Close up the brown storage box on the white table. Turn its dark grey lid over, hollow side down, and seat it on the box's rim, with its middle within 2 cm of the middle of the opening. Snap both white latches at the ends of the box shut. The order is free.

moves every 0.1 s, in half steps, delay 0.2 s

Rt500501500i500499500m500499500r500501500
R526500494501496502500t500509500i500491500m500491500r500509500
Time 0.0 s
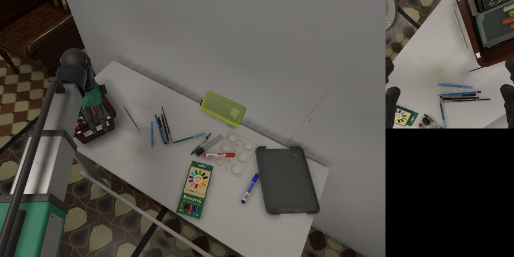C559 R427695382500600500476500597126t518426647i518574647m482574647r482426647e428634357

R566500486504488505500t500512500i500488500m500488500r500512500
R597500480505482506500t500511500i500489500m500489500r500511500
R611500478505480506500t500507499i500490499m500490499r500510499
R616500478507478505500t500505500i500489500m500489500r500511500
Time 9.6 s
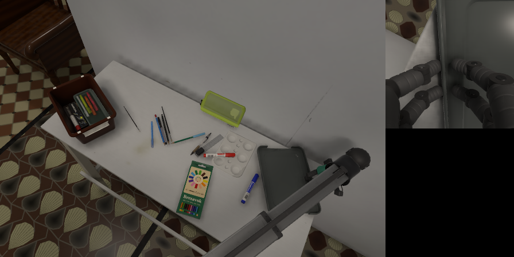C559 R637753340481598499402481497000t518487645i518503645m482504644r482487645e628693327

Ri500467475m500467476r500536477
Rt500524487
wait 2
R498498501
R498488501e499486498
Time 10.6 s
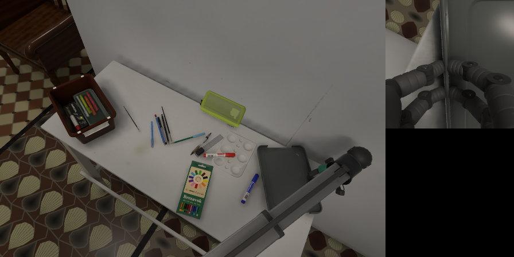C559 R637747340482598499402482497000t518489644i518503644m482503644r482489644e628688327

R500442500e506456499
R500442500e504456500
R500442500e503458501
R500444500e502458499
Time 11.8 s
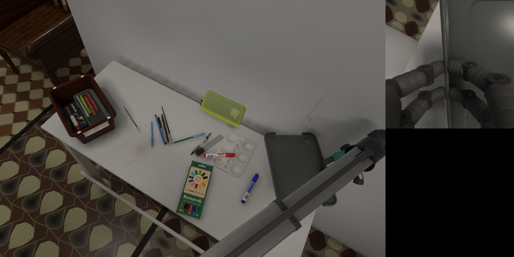C559 R637724340482598499402482497000t518489644i518503644m482503644r482489644e627663327

hold
R478494491501514515500
R451488486501528526500
R424484485503536530500
R398480491505538529500
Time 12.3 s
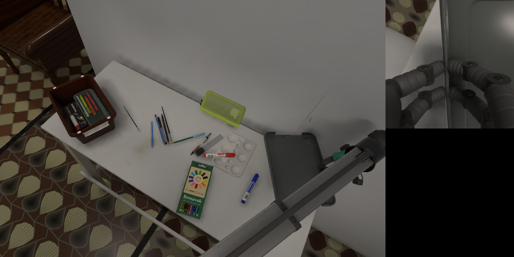C559 R634723339475597501403475504000t518489644i518503644m482503644r482489644e628663324

R385480495505536524500
R378482501505536520500m500466475r500535478
R377488502504536513500
R375494502503534507500
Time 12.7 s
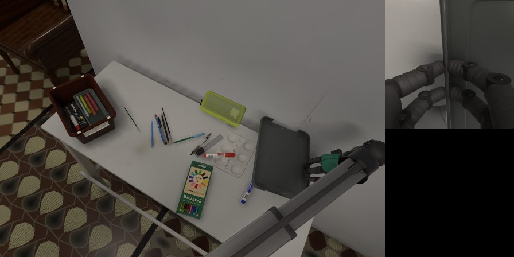C559 R611719338460590514414457529000t518489644i518503644m482503644r482489644e611663315

R373496508502534504500
R372498510501534502500
R374498510500532500500
R372498510500532500500
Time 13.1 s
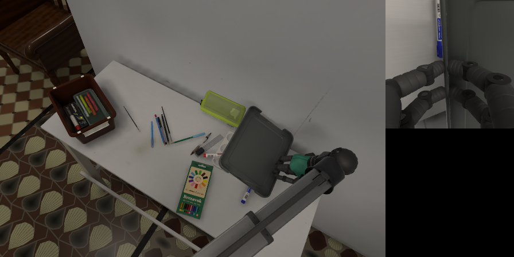C559 R579718340462588527429453552000t518489644i518503644m482503644r482489644e582663308

R373498512503532501500
R373498512503532501500
R373500517500532500500
R374500519500532500500
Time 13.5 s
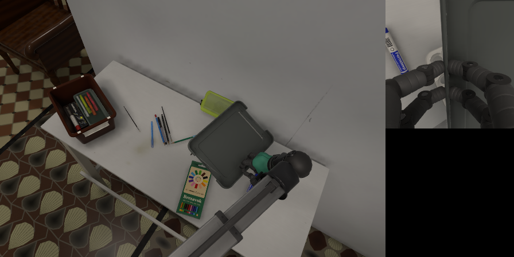C559 R551717343470588536444453568000t518489644i518503644m482503644r482489644e550663304

R374498519501530502500
R372498519501530502500
R373498523503530501500
R374498525503532501500
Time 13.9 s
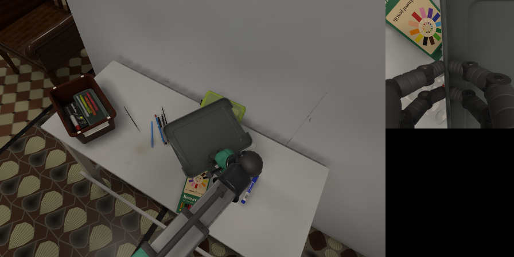C559 R523718347479589542461454580000t518489644i518503644m482503644r482489644e519663303

R374500525501530502500
R375500527501530502500
R374498529500530500500
R374498529500530500500
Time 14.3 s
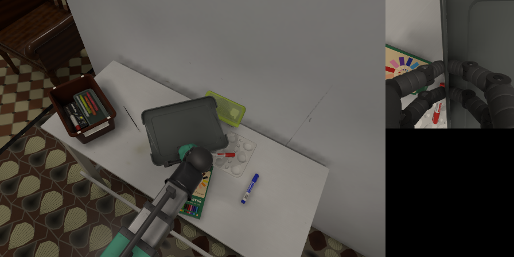C559 R498718352488588545479453586000t518489644i518503644m482503644r482489644e489663303

R375498531503530501500
R376498533503530501500
R377498535501530502500
R379498538501530502500
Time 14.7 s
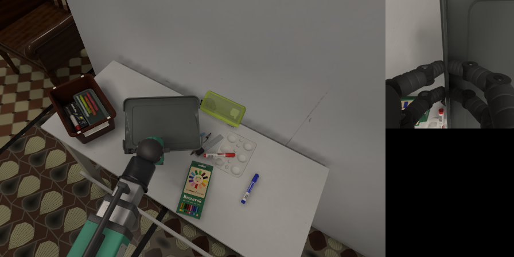C559 R471718359500588547499453588000t518489644i518503644m482503644r482489644e460663307

R377500539501530502500
R378500541501530502500
R379500543501530502500
R379498543503530501500
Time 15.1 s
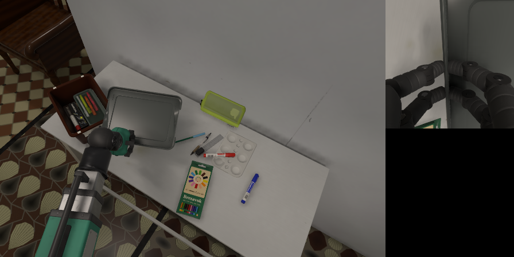C559 R443718368510589545519454586000t518489644i518503644m482503644r482489644e433663316

R379498545503530501500
R382500545501530502500
R385500546500530500500
R387500546500530500500
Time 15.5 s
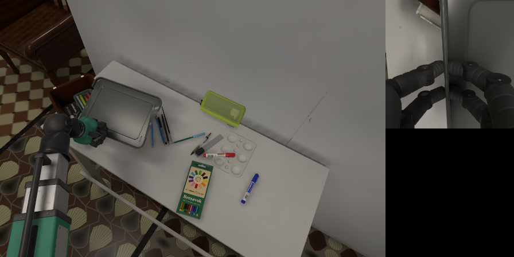C559 R417717377520588542539453579000t518489644i518503644m482503644r482489644e406663329

R391500546501528502500
R402500545501526502500
R411498541500524500500
R423498535500520500500
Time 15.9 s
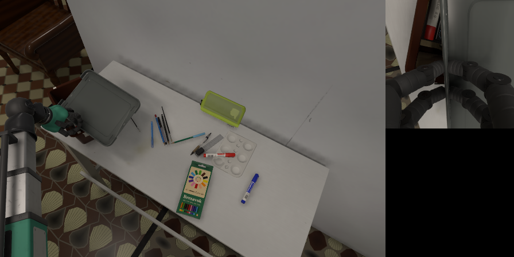C559 R390718389530588536557453568000t518489644i518503644m482503644r482489644e380663343

R454500520
R487500506502502499500
hold
hold
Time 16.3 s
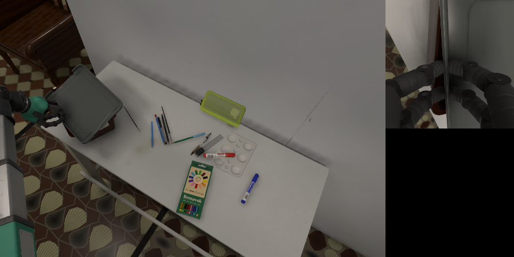C559 R379717393533588533563453562000t518489644i518503644m482503644r482489644e369663350

R503510501491500509500
R503520501484500517500
R503522501480500518500
R504518500480498518500
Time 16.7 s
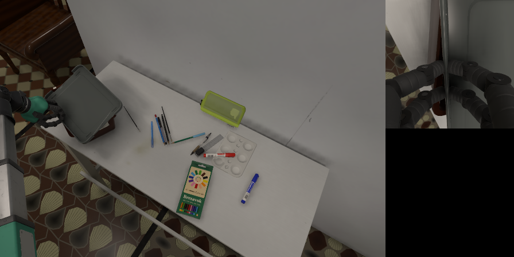C559 R380719393529591529565459564000t518489644i518503644m482503644r482489644e372663353

R503514501482498518500
R503510501485500516500t500518491i500474483m500473482r500527485
R500506500491500509500t500506497i500490495m500490495r500510496
R500502500t500499500i500501500m500501500r500499500
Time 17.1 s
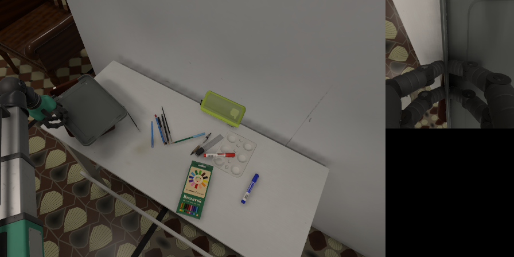C559 R380723393514598515569480569000t518489644i518503644m482503644r482489644e379663360

hold
hold
hold
R499492498514502487500t500498500i500501500m500501500r500499500
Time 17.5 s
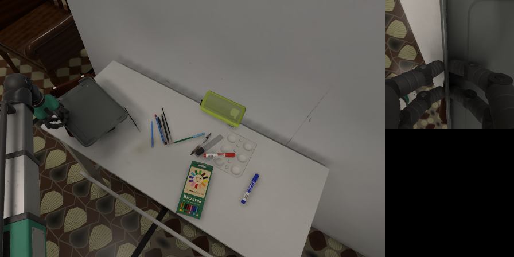C559 R380724393513598513569482570003t518487644i518505645m482505644r482487645e380663361

R499482498525500474500t500496500i500503500m500503500r500497500
R499468494534494468500t500496500i500503500m500503500r500496500
R508458494537486467500i500504500m500504500
R527452487536472469500t500499501i500510501m500510501r500497501
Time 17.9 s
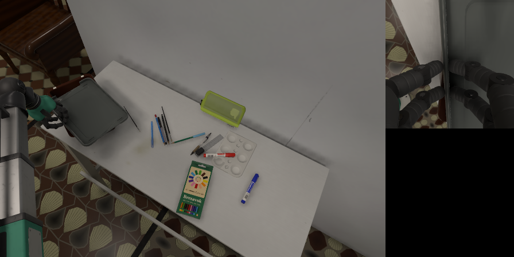C559 R380720393528592529564460566008t518483644i518507645m482508644r482484645e373663352

R548450479534458475500t500499502i500511502m500510502
R567448472534450479500t500498502m500509502r500498502
R577446470536448483500t500498501i500505501r500498501
R583446469533448486500t500498500i500503500
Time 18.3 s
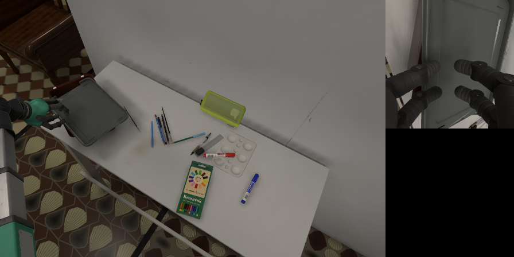C559 R390708390531573560534432565021t518481646i518518646m482518646r482481646e381663330

R582448472533450491500m500502500r500498500
R576450474531454494500i500502500
R571452477528458498500t500499500m500502500
R560456482524464500500
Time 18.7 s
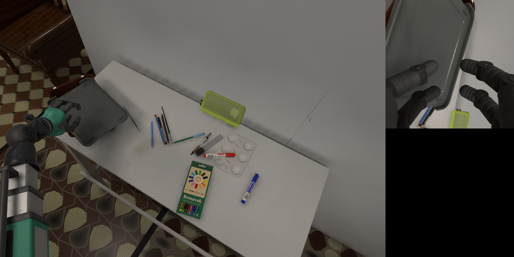C559 R405698385511556582508417556025t518479646i518521646m482520647r482479647e408664308

R549464486520472499500
R539470488515476499500
R539470488514476502500t500499500i500501500r500499500
R538470491514476502500
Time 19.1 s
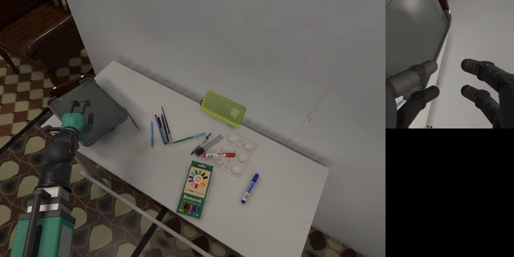C559 R418688380488540591495408540027t518479646i518521646m482522647r482478647e427664300

R536468492515474504500
R533466491515474504500
R532466489515474504500m500501500
R535458490520466508500
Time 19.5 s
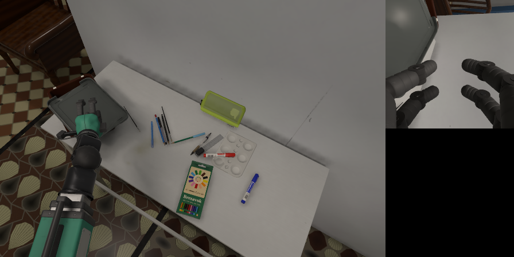C559 R426681378470530591491404528029t518478646i518522646m482522647r482478647e442663298

R544444490527456514500t500499500i500501500r500499500
R540434492528452517500
R527434496527452518500
R514454498519464513500
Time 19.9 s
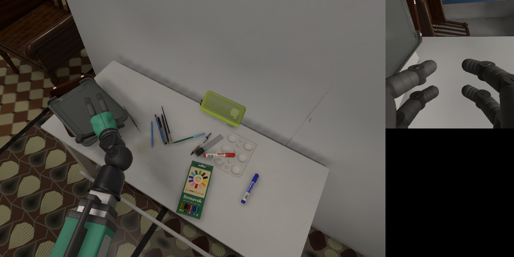C559 R433672376446514583493401512030t518477646i518523646m482523647r482477647e463663302

R506480499510484506500
R497494499
hold
hold
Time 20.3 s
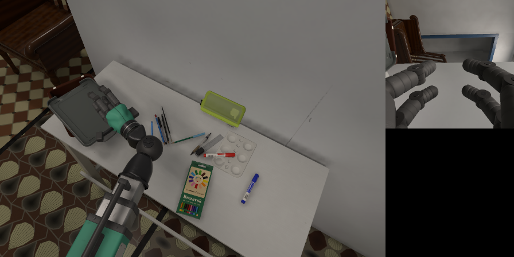C559 R435663375429500570500400500031t518477646i518523646m482523647r482477647e471663308

R500502500
R500510500e500510500
R500520500e500520500
R500528500e500528500
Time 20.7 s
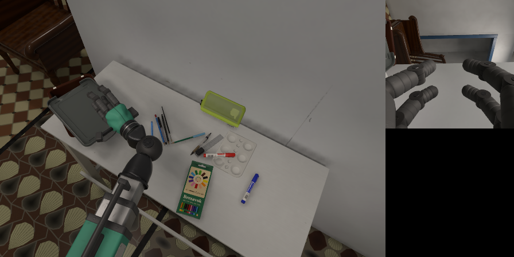C559 R435665375429500571500400500031t518477646i518523646m482523647r482477647e471664308

R500538500e500536500
R501546502e500542500
R501552502e500544500
R500556500e500544500
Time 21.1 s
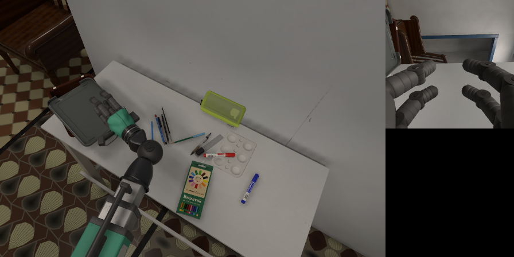C559 R435672375429500571500400500031t518477646i518523646m482523647r482477647e471672308

R499554498e500542500
R500552500e500542500
R500550500e500542500
R500548500e500542500
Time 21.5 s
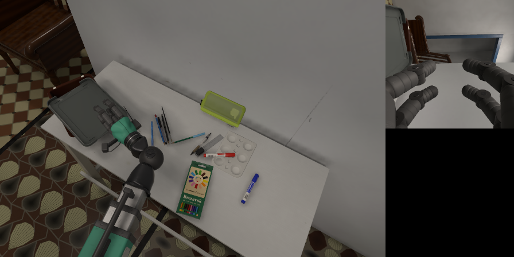C559 R435683375429502571499400501031t518477646i518523646m482523647r482477647e471682308

R500548500e500542500
R500548500e500542500
R500548500e500542500
R500548500e500542500
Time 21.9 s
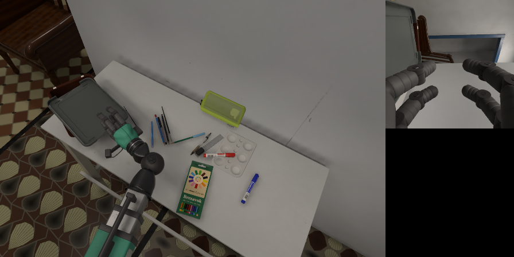C559 R435693375429502571499400501031t518477646i518523646m482523647r482477647e471692308

R500550500e500542500
R500550500e500542500
R500548500e500542500
R500548500e500542500
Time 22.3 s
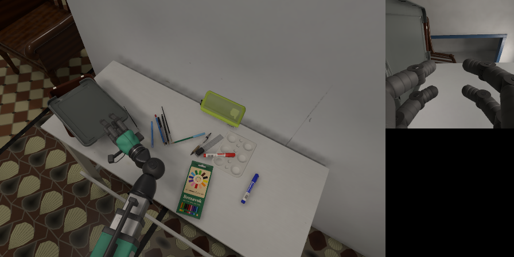C559 R435703375429502571499400501031t518477646i518523646m482523647r482477647e471702308

R500548500e500542500
R500548500e500542500
R500548500e500542500
R500548500e500542500
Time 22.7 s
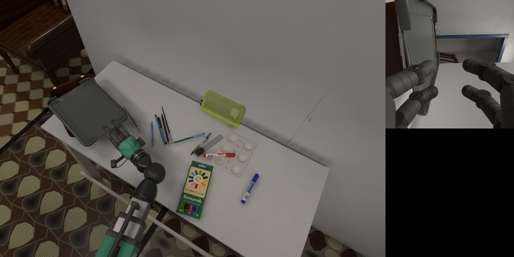C559 R435714375429501571499400501031t518477646i518523646m482523647r482477647e471712308

R500548500e500542500
R500544500e500542500
R500536500e500542500
R500526500e500530500
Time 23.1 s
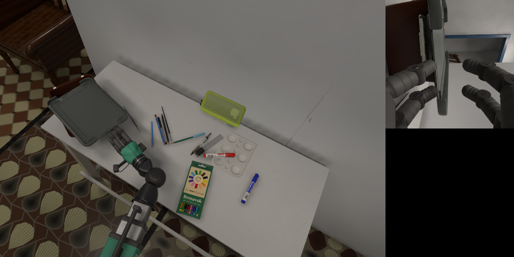C559 R435723375429501571499400500031t518477646i518523646m482523647r482477647e471722308

R500514500e500516500
hold
hold
R487500511t500501500i500499500m500499500r500501500
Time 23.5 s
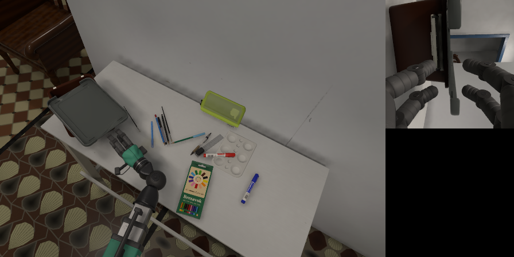C559 R435726375429500571500400500031t518477646i518523646m482523647r482477647e471726308

R475500521500498500500t500503499i500494498m500494498r500506498
R472500525t500513496i500481494m500481493r500519493
R475500526t500501500i500498500m500498500r500502500
R476500525t500506499i500491498m500491498r500509498
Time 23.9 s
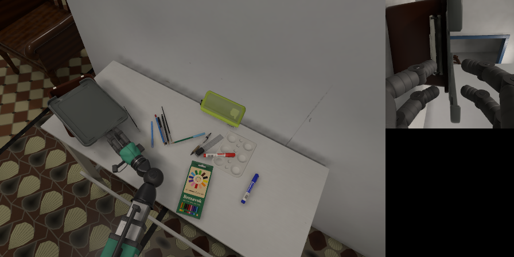C559 R431726379429500570500400500018t518482645i518516644m482516644r482484644e468726312

R479500521t500496502i500507503m500508503r500493503
R488500512m500506502
hold
Rm500503501r500497501
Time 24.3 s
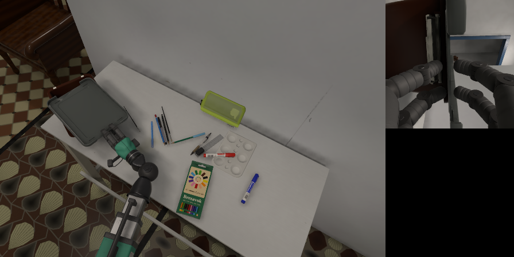C559 R427726383429500570500400500018t518482646i518516646m482516645r482484645e464726316

Rt500503501i500497501m500497501r500503501
Ri500496500
Rt500505500i500495500m500495500r500505500
Rt500506500i500495500m500494500r500506500
Rt500505500i500495500m500494500r500505500
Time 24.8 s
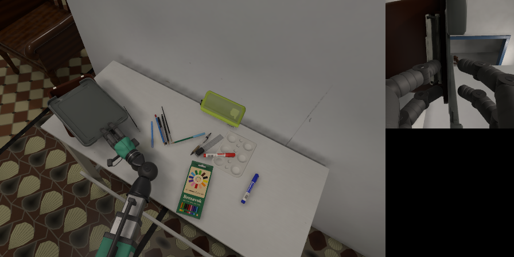C559 R427726383429500570500400500016t518484647i518516647m482516647r482484647e464726316

Rt500505500i500495500m500495500r500505500
Rt500505500i500495500m500494500r500506500
Rt500505500i500495500m500494500r500506500
Ri500497500m500497500r500503500
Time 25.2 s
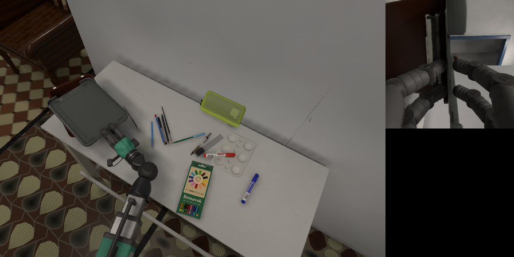C559 R427726383429500570500400500004t518490647i518510647m482510647r482490647e464726316

Rt500511494i500484492m500484491r500516491
Rt500521487i500470481m500469480r500530480
Rt500528481i500461471m500461470r500539470
Rt500526482i500462472r500537472
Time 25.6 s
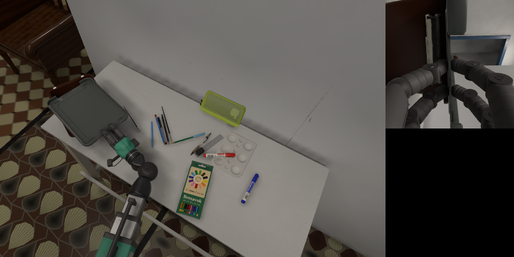C559 R427726383429500570500400500000t518494646i518507646m482507647r482494646e464726316

R500498500
R500490500i500463472m500462472e500490500
R500476500e500474500
R499460498e500462500
R499448498e500456500
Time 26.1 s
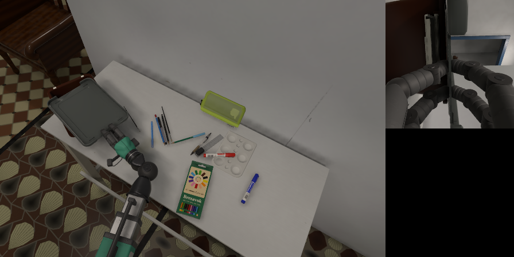C559 R427724383429500570500400500000t518495645i518506646m482506646r482494646e464724316

R500442500e500456500
R500446500e501456502
R500450500e501458502
R500454500t501524484i500462472m500462471r500536474e501458502
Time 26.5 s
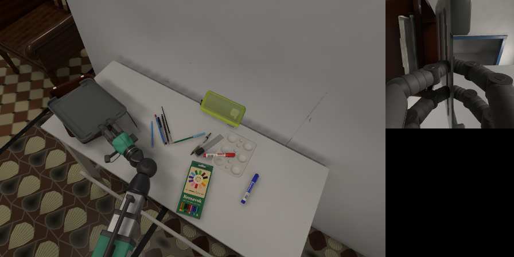C559 R427714383429498570501400499000t518495645i518507646m482506646r482495645e464714316

R500464500e501458502
hold
hold
R500500500501500502500
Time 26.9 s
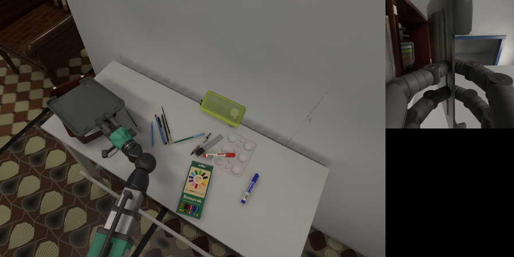C559 R427706383429500570500400500000t519495645i518507646m482507646r482495645e464706316

R500498500
hold
R498496501500500504500
R493484503491500522500
